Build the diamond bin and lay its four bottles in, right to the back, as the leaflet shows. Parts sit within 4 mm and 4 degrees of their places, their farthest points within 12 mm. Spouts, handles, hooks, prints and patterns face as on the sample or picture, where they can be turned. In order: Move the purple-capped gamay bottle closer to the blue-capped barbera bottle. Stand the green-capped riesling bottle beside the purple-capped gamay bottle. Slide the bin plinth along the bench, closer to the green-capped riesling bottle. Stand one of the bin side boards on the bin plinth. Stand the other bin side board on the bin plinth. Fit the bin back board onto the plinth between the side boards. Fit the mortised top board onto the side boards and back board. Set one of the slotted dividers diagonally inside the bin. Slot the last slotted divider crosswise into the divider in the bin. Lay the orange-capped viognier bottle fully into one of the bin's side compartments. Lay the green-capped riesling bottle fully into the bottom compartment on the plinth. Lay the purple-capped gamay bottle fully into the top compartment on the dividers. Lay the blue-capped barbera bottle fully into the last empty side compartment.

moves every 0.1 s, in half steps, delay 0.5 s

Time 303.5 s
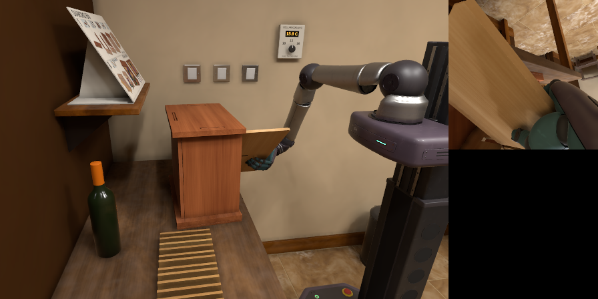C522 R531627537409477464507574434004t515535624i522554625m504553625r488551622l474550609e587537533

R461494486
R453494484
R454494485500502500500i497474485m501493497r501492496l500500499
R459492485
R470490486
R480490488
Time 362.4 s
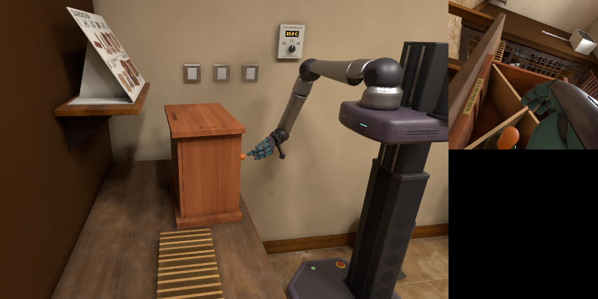C522 R538629558409528471523477405075t515502624i521592626m504592626r487592622l473594607e598535579

R507496496505494497500t500499500r500501500
R512494492509488495500t500498500m500501500l500501500
R519490488516478492500r500501500
R522488482521470489500i500502500r500502500l500501500
R524486481524464485500
R526486480526462484500t500499500m500501500l500501500
R527486479526462484500
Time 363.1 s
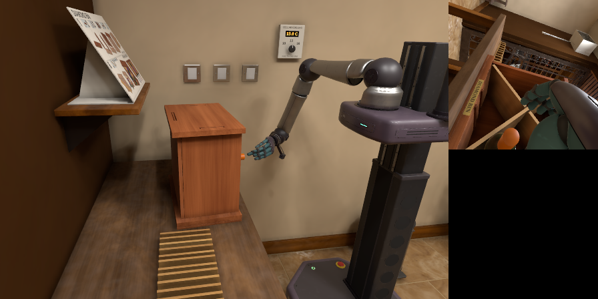C522 R538629558409529470525478406075t515502624i521592626m504592626r487592622l473594607e598535578

R527486479528462484500t500498500i500501500m500502500r500501500
R528486476528462484500t500499500
R527486477528462484500t500499500r500501500l500501500
R527486477527462486500
R525484478528460488500t500499500i500501500m500501500r500501500l500501500
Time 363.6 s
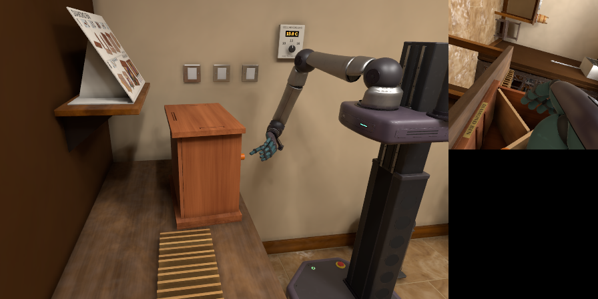C522 R543627554421542456544490411079t515500624i521594626m504593626r487594622l473595607e591525575

R523484479528460490500
R522486482529460492500t500499500i500502500m500501500r500502500l499502499
R519486485529460494500
R518488486528460497500t500499500m500501500
R514488488530460500500
